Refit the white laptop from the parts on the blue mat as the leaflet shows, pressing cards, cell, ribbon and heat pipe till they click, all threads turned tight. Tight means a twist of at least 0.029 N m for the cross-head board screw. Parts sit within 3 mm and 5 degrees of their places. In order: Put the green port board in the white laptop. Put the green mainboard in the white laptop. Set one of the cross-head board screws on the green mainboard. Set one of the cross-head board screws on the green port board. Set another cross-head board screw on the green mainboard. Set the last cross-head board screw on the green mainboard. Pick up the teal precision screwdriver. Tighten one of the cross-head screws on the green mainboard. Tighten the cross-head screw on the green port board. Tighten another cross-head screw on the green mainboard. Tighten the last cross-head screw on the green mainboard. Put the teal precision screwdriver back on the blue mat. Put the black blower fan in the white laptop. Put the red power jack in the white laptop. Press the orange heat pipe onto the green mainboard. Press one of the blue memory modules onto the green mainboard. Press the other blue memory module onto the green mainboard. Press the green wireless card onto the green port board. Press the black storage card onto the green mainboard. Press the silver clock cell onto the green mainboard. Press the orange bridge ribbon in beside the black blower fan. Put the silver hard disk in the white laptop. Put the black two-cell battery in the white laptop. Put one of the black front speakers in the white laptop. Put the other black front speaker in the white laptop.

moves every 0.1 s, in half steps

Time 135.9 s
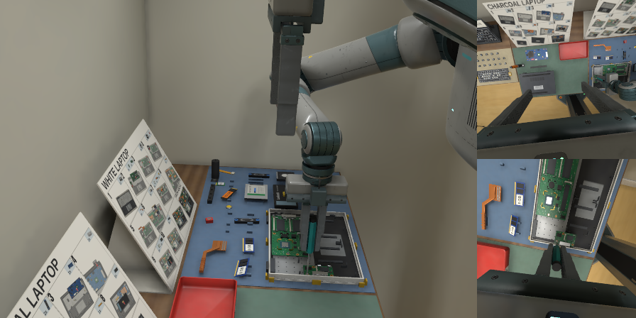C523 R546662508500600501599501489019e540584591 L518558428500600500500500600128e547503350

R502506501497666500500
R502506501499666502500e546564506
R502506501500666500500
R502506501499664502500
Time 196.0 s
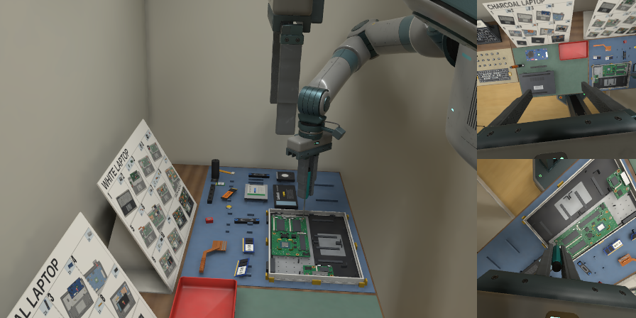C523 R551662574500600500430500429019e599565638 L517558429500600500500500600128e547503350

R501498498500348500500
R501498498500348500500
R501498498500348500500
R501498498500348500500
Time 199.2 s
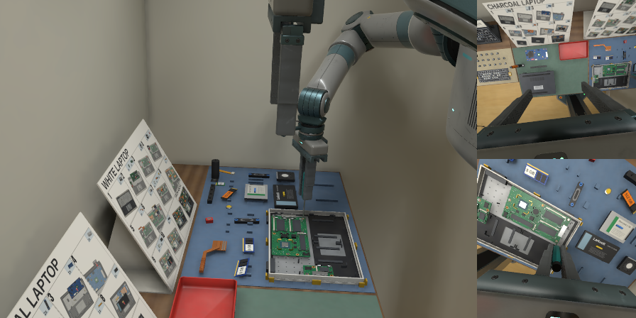C523 R551663574500600500479500598019e594560638 L518558429500600500500500600128e547503350

R501504498500642500500
R501504498500652500500
R501504498500654500500
R501504498499656502500
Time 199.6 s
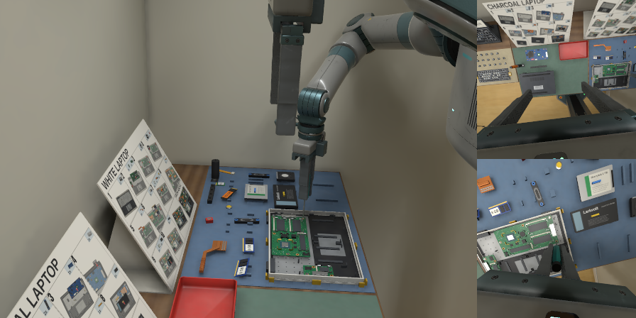C523 R551663574500600500555499584019e595561638 L518558429500600500500500600128e547503350

R503504500499656502500e504508498
R503504500499656502500
R501504498500656500500
R501504498500656500500
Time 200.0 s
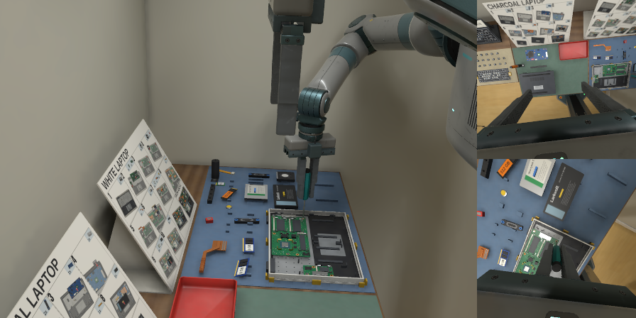C523 R551663574500600500599500514019e596562638 L518558429500600500500500600128e547503350

R501504498500658500500
R501504498500658500500
R501504498500656500500e500510497
R501504498500656500500
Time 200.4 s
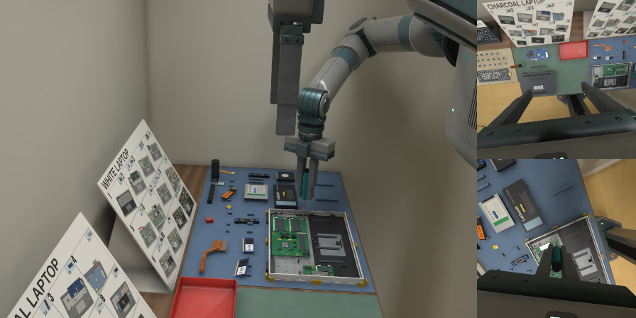C523 R551663574500600500575500434019e597564638 L518558429500600500500500600128e547503350

R501504498499656502500
R501504498499656502500
R503504497499656502500
R501504498500656500500e500510497
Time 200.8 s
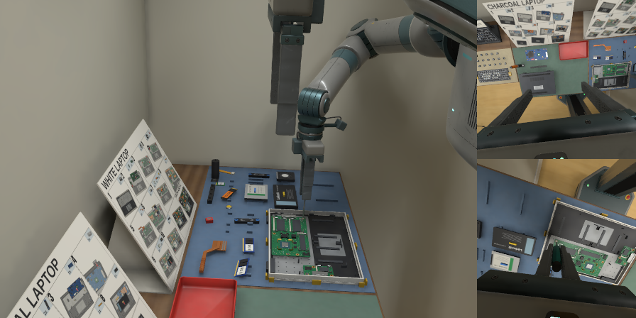C523 R551663574500600500500500400019e598565638 L518558429500600500500500600128e547503350

R501504498500658500500
R501504498500658500500
R501504498499654502500
R501498498499632502500
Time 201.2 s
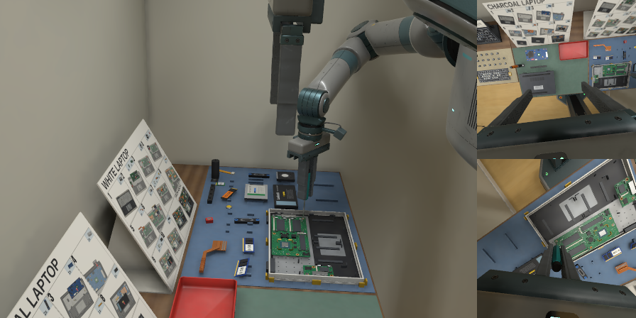C523 R551663574500600500424501435019e599566638 L517558428500600500500500600128e547503350

R501492498499598502500
R501490498500522500500
R503490497500444500500
R504494498502386501500e492490501
